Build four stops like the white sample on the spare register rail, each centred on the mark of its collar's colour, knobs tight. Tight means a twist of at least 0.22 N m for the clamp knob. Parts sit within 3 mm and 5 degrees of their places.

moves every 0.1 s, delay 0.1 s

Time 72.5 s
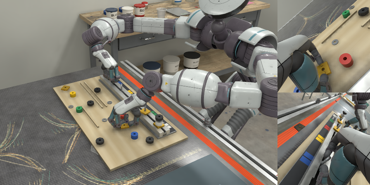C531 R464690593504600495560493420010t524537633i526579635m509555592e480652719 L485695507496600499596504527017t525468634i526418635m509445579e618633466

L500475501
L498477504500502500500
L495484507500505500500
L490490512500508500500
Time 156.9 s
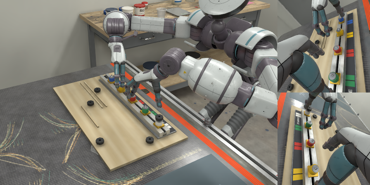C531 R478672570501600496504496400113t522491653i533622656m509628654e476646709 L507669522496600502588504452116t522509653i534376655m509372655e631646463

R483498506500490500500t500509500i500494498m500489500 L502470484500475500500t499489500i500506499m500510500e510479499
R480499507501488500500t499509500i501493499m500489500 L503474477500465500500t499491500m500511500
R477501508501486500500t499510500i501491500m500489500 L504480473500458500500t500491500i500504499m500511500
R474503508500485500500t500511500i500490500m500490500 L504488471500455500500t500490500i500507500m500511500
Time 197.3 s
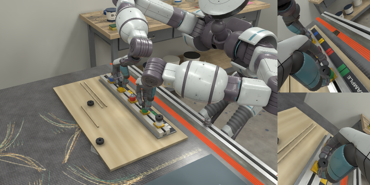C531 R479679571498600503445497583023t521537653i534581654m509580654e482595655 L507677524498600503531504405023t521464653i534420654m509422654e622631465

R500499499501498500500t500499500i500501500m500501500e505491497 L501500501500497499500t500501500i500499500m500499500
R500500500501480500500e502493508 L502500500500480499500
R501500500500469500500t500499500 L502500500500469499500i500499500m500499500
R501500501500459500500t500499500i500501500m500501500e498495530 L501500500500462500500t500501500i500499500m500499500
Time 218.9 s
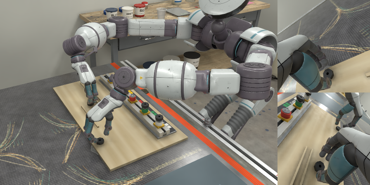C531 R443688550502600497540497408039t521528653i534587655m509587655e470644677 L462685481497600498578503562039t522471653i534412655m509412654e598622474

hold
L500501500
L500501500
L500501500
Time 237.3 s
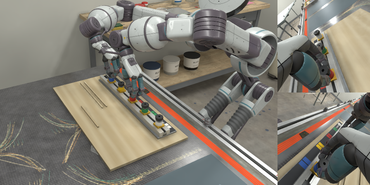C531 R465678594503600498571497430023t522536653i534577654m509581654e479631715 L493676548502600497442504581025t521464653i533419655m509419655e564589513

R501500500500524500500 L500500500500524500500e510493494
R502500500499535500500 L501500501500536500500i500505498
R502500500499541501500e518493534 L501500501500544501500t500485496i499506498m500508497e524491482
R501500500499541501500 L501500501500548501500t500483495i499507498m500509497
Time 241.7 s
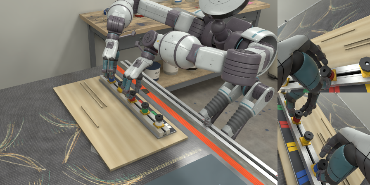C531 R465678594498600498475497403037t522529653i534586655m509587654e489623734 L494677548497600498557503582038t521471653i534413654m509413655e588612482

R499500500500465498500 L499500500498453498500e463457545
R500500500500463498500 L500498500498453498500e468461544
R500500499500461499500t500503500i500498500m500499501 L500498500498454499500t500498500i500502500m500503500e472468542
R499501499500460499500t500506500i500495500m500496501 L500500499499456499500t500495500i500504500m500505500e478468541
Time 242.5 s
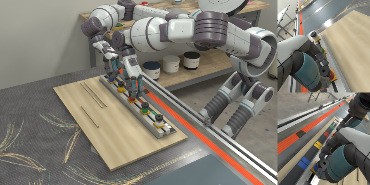C531 R465678594502600497568496427027t522534654i534581655m509581655e480630718 L493677548501600497446503584031t521470653i534418654m509419655e566590511

R501500499501497499500t500509498i499497499m500498499 Li500504500m500505500
Rt501517495i499495498m500496497 Li500504500m500505500
Rt501519495i499492498m500493497 Li500504500m500506500
Lt500497500i499500500m500501499
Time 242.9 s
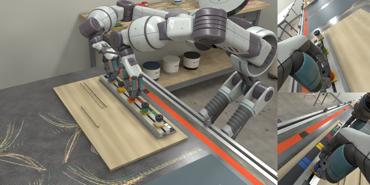C531 R465678594504600498572496430024t522535653i534580655m509580654e479631715 L493676548502600497442504581027t521471653i534423655m509426655e565587514

Rt501518495i499491497m500492497 Lt500490498i499502499m500502498
R500499500500501500500 L500501500500501500500t501483496i499504498m500505497
R500499500500510501500 L500500500500510500500t501481495i499508497m500508496
R500499500500522501500 L500500499500522500500t501483496
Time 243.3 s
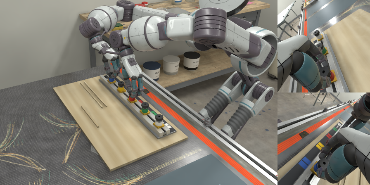C531 R465678594503600498570496429024t522535653i534580654m509580654e479631715 L493677548502600497443504582024t522468653i533423654m509425654e565587514

R501499501500533500500e514496531 L500500499500535500500t501483496i499509497m499509496e517492489
R502500502500540500500 L500500499500543501500i499509498m499509497
R502499501499542500500e518491533 L500500499500547501500e529500472
R501499500499539501500 L500500499500548501500e531514461
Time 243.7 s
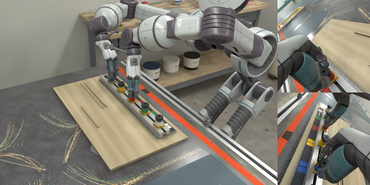C531 R465678595502600498528498404024t521535653i534579654m509580654e484629726 L493677547501600496492504600023t522468653i534423654m509426654e571585509

R501500500499537501500 L500501500500549501500e534530452
R501500500499536501500 L500501500501550501500e538545446
R501499500499536501500e505499508 L500501499501550501500
R500499500500536501500e499510501 L500501499501549501500e546532458
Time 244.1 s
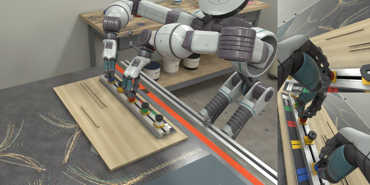C531 R465678595500600498469498405024t521535653i534579654m509581654e489625735 L493677547498600496566504575023t522468653i534424654m509426654e589599487

R500499501500536500500e494513494 L500500501501549501500
R500500500500538501500 L500500501502547501500
R500499499500541501500 L500500500502544501500e538521477
R500499499501543501500 L500500500502542501500
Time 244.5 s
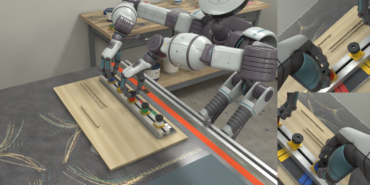C531 R465678595499600498424498435024t521535653i534579654m509581654e486627730 L492677548497600498598503518023t522468653i534424654m509426654e605608475

R500499499501546501500 L500500500502539500500
R499499499501548501500e481482449 L500500500502537500500e516518489
R499499499501548501500 L500500500502535500500
R499499499502548501500e483485441 L500500501502534500500
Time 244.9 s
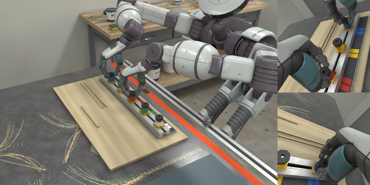C531 R465678594498600499400498496024t521535653i534579654m509580654e479621712 L493677548497600499593503464023t522468653i534424654m509426654e611616471

R499500498502547500500t503518495e489475441 L500500500502534500500
R499500498503546500500e496462443 L500500500501534500500
R500499499503547500500e502457445 L501500500501536500500
R499499500503548500500e507456448 L501500501501539499500
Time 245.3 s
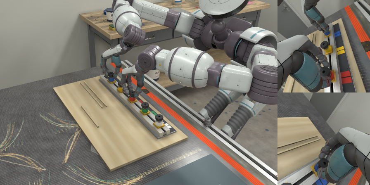C531 R465678594498600501415498552024t521535653i534579654m509580654e477613695 L493677549497600501569503428023t522468653i534424654m509426654e609623470

R498499500502547500500e509462455 L500500501501541499500
R498499500502543500500e508473463 L500500501501539499500
R499499500502533500500t502512497i499495499m499495498e508478472 L500500501500532499500t500489498i499506498m500505498
R500499501501514500500t501503500i500499500m500499500 L500500500500513499500t500497500i500501500m500501500
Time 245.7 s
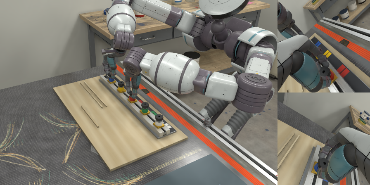C531 R465678594499600503463497593024t521535653i534579654m509580654e479598677 L493677549498600504520504402023t522468653i534424655m509426654e598632473

R501499501501494500500t500499500i500501500m501500500 L500499499500494499500t500501500i500499500m500499500
R502499501501477500500m500501500e503494511 L501499499500478499500
R501500500500466500500t500500499i500501500m500501500 L501500500499468499500i500499500
R501500501500458500500t500500499i500501500m500501500e504496532 L501500500500462500500t500501500i500499500m500499500e531479490
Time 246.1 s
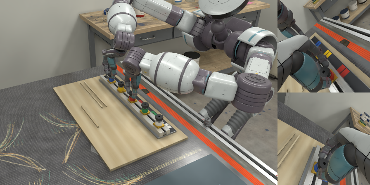C531 R465678594498600504450496586028t522533653i534581654m509582654e481594676 L493677548499600503533503406027t522470653i534422655m509424655e598633473

R501500501500453500500t500497500i500503500m500504500 L500500500500460500500t500503500i500496500m500497500
R501499501499452500500t500495500i500504499m500505499e499519551 L501499501500462501500t500506500i500492500m500491499
R500500501499453500500i500503500m500504500e495537559 L501499501500464501500t500504500m500488499
R499501502499453500500t500498500m500501500 L500500501500466501500t500501500i499496500m500492500
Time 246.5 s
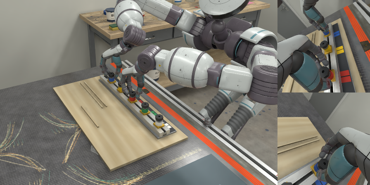C531 R465678594497600503404497529036t521529653i534585654m509587654e481601697 L493677548498600501581502442040t521475653i534415655m509415654e610620470

R499501502499454500500 L499500500500467501500t500498500m500498500
R500500501498454500500i500501500 L500500500500467501500t500497500e498496502
R501499501498455500500 L501499500500465501500t500496500e490515500
R500500501498455500500 L500500500500462500500e482516502
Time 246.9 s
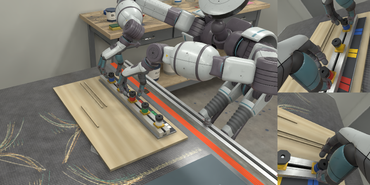C531 R465678594497600501404497471037t521529653i534586654m509587654e483609714 L493677548497600500598503480040t522473653i533414655m509412654e611615471

R499500501498457499500t500501500 L499500500499459500500
R498500502498459499500 L499500501499456500500e466485517
R498500502498462499500 L499500502498454500500
R499500501499463499500 L499499501498452500500e452482528
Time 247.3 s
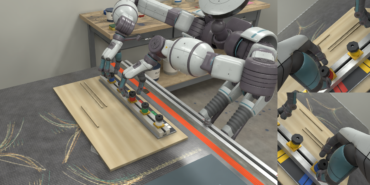C531 R465678594498600499438498422037t521529653i534586654m509587654e489617730 L493677548497600500592503539037t522471653i533414655m509413654e602617474

R499500500499464499500e500520508 L499500500498450500500e449484532
R498500500499465499500 L499500500498450500500e451485533
R498501500499466498500 L499500501498452499500e455474539
R499500500499465498500 L500499501498453498500e461464543
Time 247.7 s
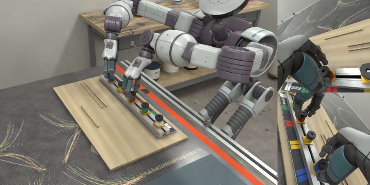C531 R465678594499600498485498401036t521529653i534586654m509587654e489624734 L493677548497600498545503589037t522471653i533414655m509413654e584611485

R500500500499463499500 L500498501498453499500e466462545
R500500500500461499500t500501500m500499500 L500499500498453499500t500499500i500502500m500501500e472462545
R499501499500460499500t500504500i500496500m500496500 L499499499499455499500t500496500i500505500m500505500e476469541
R499500498500461499500 L499498499499459499500t500496500i500505500e480478535
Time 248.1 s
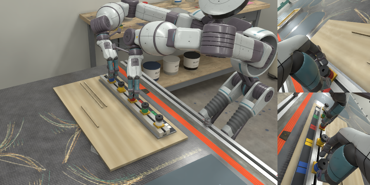C531 R465678595501600497544497410034t522531653i534586654m509585654e483629725 L493677548500600497473503596034t522469653i533416655m509414654e568594505

R500500499501469499500t500504500i499496500m500496500 L499499500499468499500t500496500i500506500m500505500e486489523
R501500499501479499500t500503500i499496500m500496500 L500499500500478499500t500496500i500506500m500505500
R500499499501489499500t500499500i500496500m500496500 L500499500500489499500t500501500i500501500m500505500
Ri500501500m500496500 L500500500m500505500
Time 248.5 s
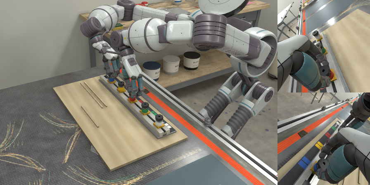C531 R465678594502600497570496429027t522533653i533581654m509581654e480630717 L493677548502600497443503582027t521467654i534420655m509420654e565591511

Rt500506499i500499500m500499500 Lt501495499i500504499m500501500
Rt501514497i499496499m500497499 Lt502487497i499508498m500502498
Ri499495499m499497498 Lt502484497i499508498m500504498
Rt500509498 Lt502486497
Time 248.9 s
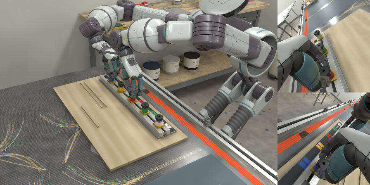C531 R465678594503600498571496430024t522536653i533581655m509580654e479630715 L493677548502600497442504581025t521466653i534421655m509421654e564592511

Rt500510498m500496498 Li499508498m500505498
R500501501i499494498
Rt500512497i499493498m500495498
Rm500494498
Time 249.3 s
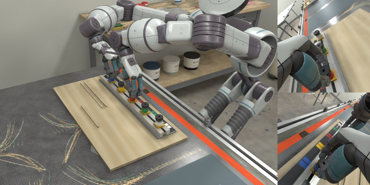C531 R465678594503600498571496430024t522535653i533581654m509579654e479630715 L493677548502600497442504581025t520466653i534421655m509422654e564592512

Rt501513497
hold
R500500500500506500500i499493498 L500500500500506500500
R500500500500517500500t501514496 L501500500500517500500
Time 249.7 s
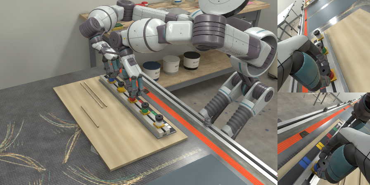C531 R465678594503600498569497428024t522536653i533581654m509579654e479630716 L493677548502600497445504583024t521466653i534421655m509422654e564592511

R500500501500529500500t501515496i499492498m499494498 L501500500500529500500e514492490
R500500502500537500500t501516496i499491498m499493498 L501500499500540501500
R501500502499541501500t502516496 L501500499500546501500t502485496i498510497e529490478
R501501501499540501500 L501500499500548500500t502483496m500506498
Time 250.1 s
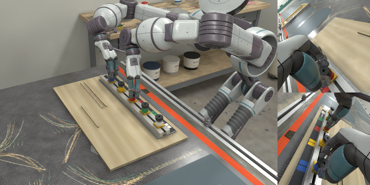C531 R465678595502600498534498406023t521536653i534581654m508579654e483629724 L493677548501600496485504599024t521466653i534421655m509422654e569590508

R500500500499538501500e514489522 L501500499500548500500t502482496i498511497e535514461
R500500500499537500500 L501500499501549501500e539537448
R500500500499536501500 L501500498502550501500
R501501500500536501500e502504505 L501500498501550501500
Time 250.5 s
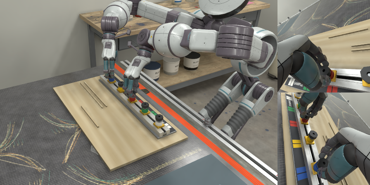C531 R465678595500600497474498404023t521536653i534581654m508579654e490624735 L494677548499600496560504580024t522465653i534421655m509422654e587598488

R500501501500536501500e495516496 L500500500501549501500
R500500500500537501500 L500500500501547501500
R500500499500540501500 L500500499502545501500
R500501499500542501500 L500500499502543501500e535521479
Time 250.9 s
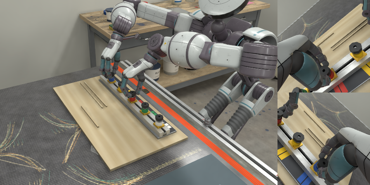C531 R465678595499600498434498425023t521536653i534581654m508579654e488628733 L493677548497600497595503532024t522465653i534420655m509422654e601605478

R500501499501544501500 L500500499502540501500
R500500500501545501500 L499500499502537500500t500483495
R500501499501546501500e481484448 L499500499502535500500
R500501499502547500500 L499500500502534500500
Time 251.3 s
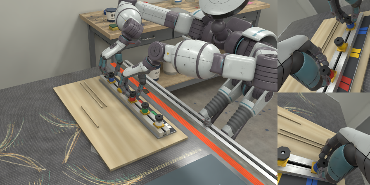C531 R465679595498600498402497479023t521536653i534581654m508579654e482624720 L493677547497600499597503475024t521465653i534420655m509422654e611612472

R500500499502548500500e485483440 L500500500502533500500
R500501498502547500500e493467441 L499500500501533500500
R500501498503546500500e500456442 L500500500501534499500
R499500499503547500500e505454446 L500500500501538499500
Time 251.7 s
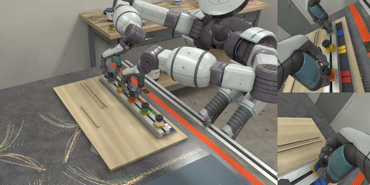C531 R465678595498600500411498545023t521536653i534580654m508579654e477615698 L493677548497600501574503433024t521465653i534421655m509422654e611621470

R499501499502548500500e508459449 L499500500501541499500
R499500500502545500500e507471458 L499500500500540500500
R499500500502540500500t502514496e507478466 L499500500500537500500t502485496i499511497m499506498
R500500500501524500500t501506499i499496499m500497499e507482478 L499500501500523499500t501493499i499505499m500503499
